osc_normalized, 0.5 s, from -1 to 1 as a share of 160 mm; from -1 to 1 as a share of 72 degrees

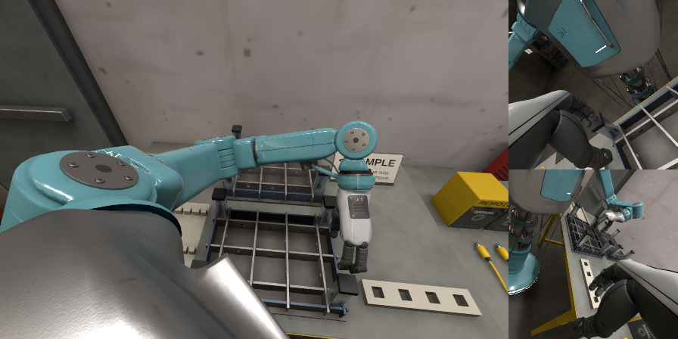R 458 -314 225, 0 0 -100, 0 100 0, 52, tips 15 13 124, 21 80 125, 4 80 125. L 356 111 187, -1 -4 -100, 60 80 -3, 52, tips 15 -13 124, 21 -80 126, 4 -80 126. Base. Head 51 44. Camera 91 64 611, 45 56 -70, 78 -63 0

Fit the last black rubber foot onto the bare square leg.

[0.000, 0.000, 0.000, 0.000, 0.000, 0.000, -0.08, 0.000, 0.000, 0.000, 0.000, 0.000, 0.000, 0.000, 0.000, 0.000, 0.323, 0.599, 0.121, 0.016, 0.002, 0.247, -0.09, 0.000, 0.000, 0.000, 0.000, 0.000, 0.000, 0.000, 0.000, 0.000, 0.000, 0.000, 0.000, 0.000, 0.000]
